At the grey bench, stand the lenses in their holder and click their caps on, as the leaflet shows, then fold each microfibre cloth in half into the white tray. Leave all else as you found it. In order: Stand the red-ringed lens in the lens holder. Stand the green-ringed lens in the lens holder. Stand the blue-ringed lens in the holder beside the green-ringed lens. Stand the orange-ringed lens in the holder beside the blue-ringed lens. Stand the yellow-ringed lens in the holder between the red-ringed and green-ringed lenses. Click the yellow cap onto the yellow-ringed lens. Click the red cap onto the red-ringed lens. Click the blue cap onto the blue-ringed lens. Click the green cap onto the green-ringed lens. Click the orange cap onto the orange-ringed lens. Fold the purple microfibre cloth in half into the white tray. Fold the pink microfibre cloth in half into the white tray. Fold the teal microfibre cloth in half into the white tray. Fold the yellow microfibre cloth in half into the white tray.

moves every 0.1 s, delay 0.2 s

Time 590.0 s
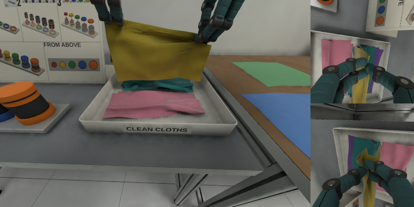C540 R528509327482593533503534406000t500500644i512510647m488516644e609465284 L480504319482593533497466594000t500514643i512501643m488504644e416447297 E500540

R502510500500499502500 L502507499
R501508500 L502506499500499501500
R501507501500499501500 L502505498500499502500
L501504499
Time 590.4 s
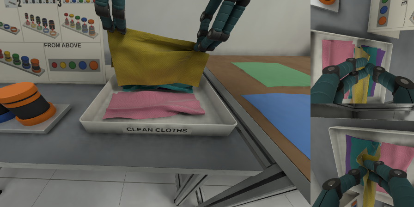C540 R529514327479592532503534406000t500500644i512510647m488516644e611468282 L481507319479592532497466594000t500513643i512501643m488504644e419449298 E500540

hold
hold
hold
hold
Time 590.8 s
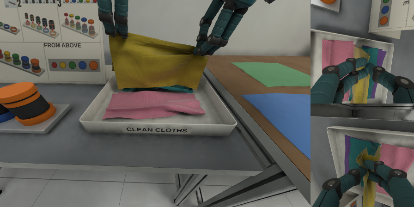C540 R529516327478592532504534406000t500500644i512510647m488516644e611469282 L482509318477592532497466594000t500513643i512501643m488504644e420449299 E500540

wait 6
R500501500
R500503500 L500502500
R500504500500500499500 L500504500500500499500
R499505500 L500506500
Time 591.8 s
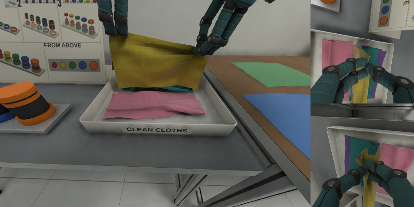C540 R529516327478592532504534406000t500500644i512510647m488516644e611469282 L482509318478592532497466594000t500513643i512501643m488504644e420449299 E500540

R499505500500500499500 L499506501500500499500
R500505498 L499506500500500499500
R500503497500501499500 L499505499500500499500
R500503496500501498500 L499505498500500499500
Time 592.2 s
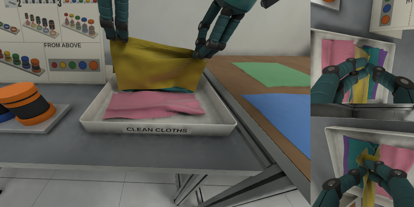C540 R529518327479592532504534406000t500500644i512510647m488516644e611470282 L481511319479592532496466594000t500513643i512501643m488504644e419451299 E500540

R499502495500501498500 L499505498500501499500
R499502495 L499506498500502498500
R499502495500502499500 L499505497
R499502494500502498500 L498505496500501498500
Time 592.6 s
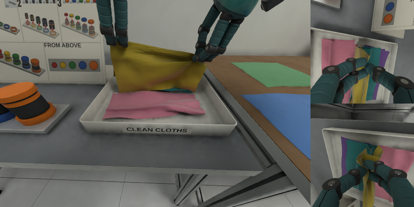C540 R529519325482593532503534406000t500500644i512510647m488516644e610470283 L481513318481593532496466594000t500513643i512501643m488504644e417453298 E500540

R498502494501501498500 L498505496500501498500
R499502495500501498500 L498505497500502499500
R499501496500501499500 L498505498501502499500
R499501497500502499500 L499504498500502498500
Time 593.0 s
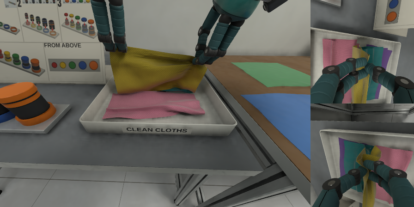C540 R528520323485593533502534406000t500500644i512510647m488516644e609471283 L480516316484593533497466594000t500514643i512501643m488504644e415454298 E500540

R500502497500502498500 L499504498500501498500
R499501497500501498500 L498504499500501498500
R499501496500501499500 L498504499500502498500
R499501497500502499500 L499504500
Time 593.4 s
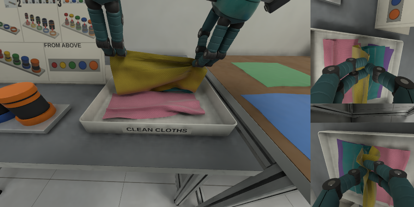C540 R528521322488593534501534406000t500500644i512510647m488516644e608471284 L480517315487593534499466594000t500514643i512501643m488504644e413455297 E500540

R499501497500502498500 L499504500500501499500
R499501497500501498500 L499504499500502498500
R499501497500501498500 L498504499500502498500
R499501497 L498504500500502498500
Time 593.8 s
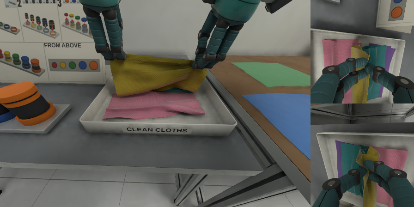C540 R528521320491594534499534406000t500500644i512510647m488516644e606471285 L479519315490594534500466594000t500514643i512501643m488504644e411456297 E500540

R499501497500501499500 L499504499
R500501498500501499500
L500501500
hold
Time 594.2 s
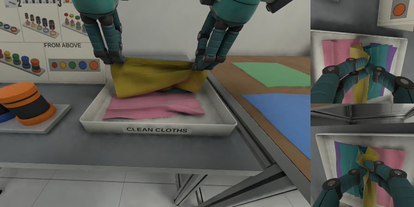C540 R527522319493594534499534406000t500500644i512510647m488516644e605471286 L479521315493594534502466594000t500514643i512501643m488504644e408458296 E500540

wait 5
R500500500500501500500 L500500500500501499500
R500500499500501499500 L500501501
R499500499500501499500 L499502501500501499500
R499500499500502499500 L499502501500501499500
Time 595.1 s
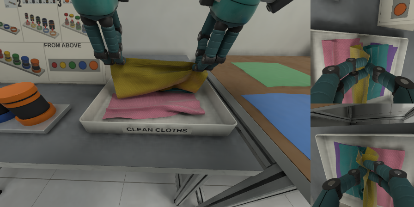C540 R527522319494594534498534406000t500500644i512510647m488516644e604471287 L479521315494594534502466594000t500514643i512501643m488504644e408458295 E500540

R500499499 L500501501500502499500
R500499499500501499500 L500501501500502499500
R500499499500501498500 L500502501500501498500
R500500499 L499502501
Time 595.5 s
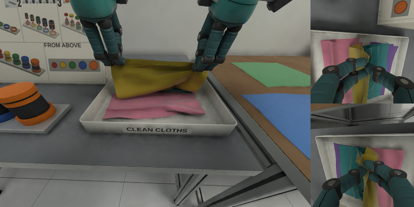C540 R527522318496594534496534406000t500500644i512510647m488516644e603471287 L479522315496594534503466594000t500514643i512501643m488504644e407459295 E500540

R499500499500501499500 L499501501500501499500
R500500499500502499500 L500501501500502499500
R500499499500502499500 L500502501500502499500
R500499499500501499500 L499502501500501499500
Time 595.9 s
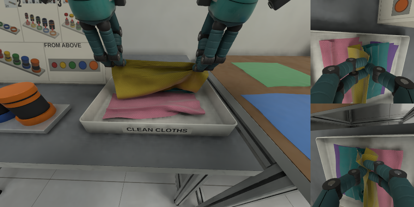C540 R527522318498594534496534406000t500500644i512510647m488516644e602471288 L478523316498594534504466594000t500514643i512501643m488504644e405459294 E500540

R499500499500501499500 L499501501500501499500
R499500498500502499500 L500501502500501499500
L500502502500501499500
R500499499500501499500 L500502501500501499500
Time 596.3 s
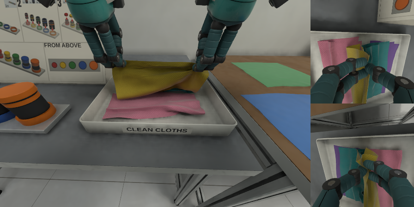C540 R527521317501594534494534406000t500500644i512510647m488516644e601471289 L478523316500594534506466594000t500514643i512501643m488504644e403460293 E500540

R500499499500501498500 L500501501500502499500
L500501501
R500500499500501499500 L499501500500501499500
L500500500
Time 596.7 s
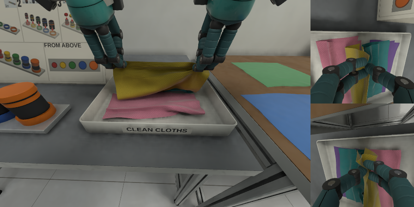C540 R527521317503594534493534406000t500500644i512510647m488516644e600471290 L478524317503594534507466594000t500514643i512501643m488504644e402460293 E500540

R500500500
L500500500
hold
hold
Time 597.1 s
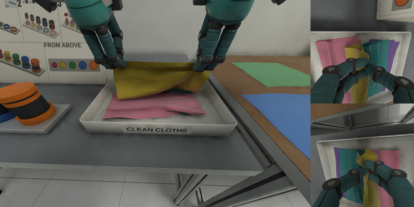C540 R527521316504594534493535406000t500500644i512510647m488516644e599471290 L478524317504594534508466594000t500514643i512501643m488504644e402460292 E500540

hold
R500502500 L500502500
R499504499500500501500 L499504500
R499505498 L499505499
R500504498 L500505498
R500505498 L500505497
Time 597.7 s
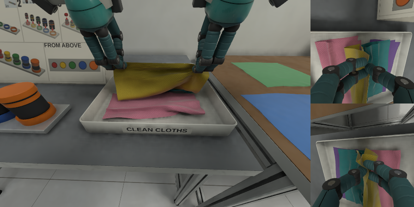C540 R527522316504594534492534406000t500500644i512510647m488516644e599471290 L478525317504594534508466594000t500514643i512501643m488504644e402461292 E500540

R500505498 L500505497500500501500
R500505498 L500505497
R500505497 L500505496
R500505497 L500505495
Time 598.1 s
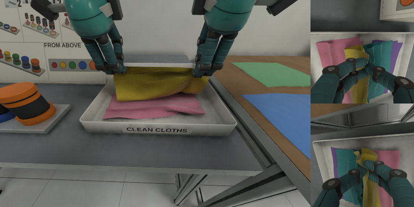C540 R527524315504594534492535406000t500500644i512510647m488516644e599473290 L478528316503594534508466594000t500514643i512501643m488504644e402463293 E500540

R499504497500500501500 L500505495500499500500
R499504496499499501500 L500505496
R500505496 L500504496e501499501
R500506496 L500504495499499500500
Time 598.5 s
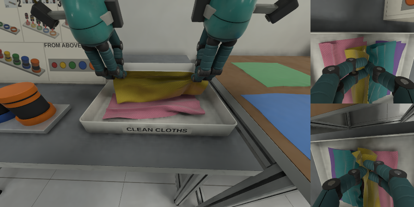C540 R527526314503594534492534406000t500500644i512510647m488516644e600474289 L478529314503594534507466594000t500514643i512501643m488504644e402464293 E500540

R500505496499499500500 L500504495
R500504496 L500505495499500500500
R500505495 L500505495499500500500
R500505495499500500500 L500504495499499500500
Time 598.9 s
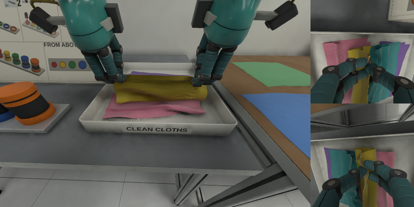C540 R527528312502594533493533406000t500500644i512510647m488516644e600475289 L478531312502594533506467594000t500514643i512501643m488504644e402464293 E500540

R500504496499499500500 L500504495
R500504496 L500504495
R500504496499499500500 L499504495499499500500
R500504495 L500504495
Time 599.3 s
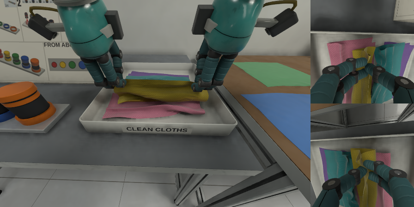C540 R527530310502595532494532405000t500500644i512510647m488516644e600476289 L478533310502595532506468595000t500514643i512501643m488504644e403465293 E500540

R500504496499499499500 L500504495
R500503498
R500501499500500500500
L500500500
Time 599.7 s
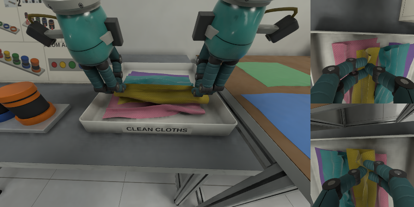C540 R527532309502595531496531405000t500500644i512510647m488516644e600477289 L478535307502595531505469595000t500514643i512501643m488504644e403467293 E500540

hold
L500500499
R500501499499499500500 L500501497499499500500
R500502498 L500501496499498500500
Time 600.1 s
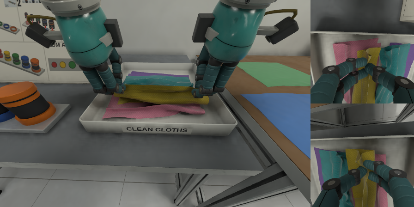C540 R527532308502595531496531405000t500500644i512510647m488516644e600477288 L478535307502595531505469595000t500514643i512501643m488504644e403467293 E500540

R500502498499499500500 L500501495499498500500
R500502498499498501500 L500501495499498500500
R500502498499498501500 L500502495498498500500
R500502498499498500500 L501502495
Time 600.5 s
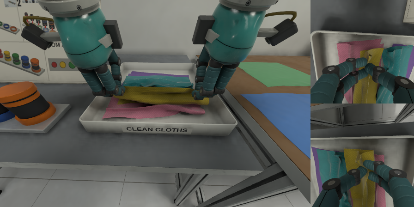C540 R526533307501596529497530404000t500500644i512510647m488516644e600478288 L478535305501595530502470595000t500514643i512501643m488504644e403467293 E500540

R500502498499498500500 L501501495499499501500
R500502498 L500501495499498501500
R500502498499499500500 L500502496499498500500
R500502498498499500500 L500502496499499500500
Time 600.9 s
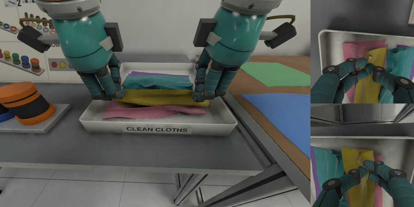C540 R526534306500596528500528404000t500500644i512510647m488516644e601478288 L478536303499596528500472596000t500514643i512501643m488504644e404468294 E500540

R499502498498499500500 L500502496499499500500
R500502499499498500500 L500502496499499500500
R500502499499498500500 L500502496499499500500
R500502499499499500500 L500501496499498500500
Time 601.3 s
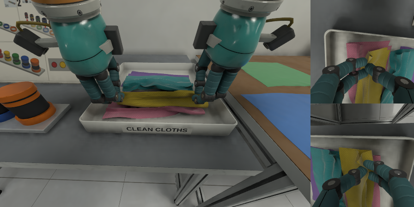C540 R526535306499597526502526403000t500500644i512510647m488516644e601478287 L478537301499596526498474596000t500514643i512501643m488504644e405469294 E500540

R500502498499499500500 L500501497499498500500
R500502498499499500500 L500502497499499500500
hold
hold
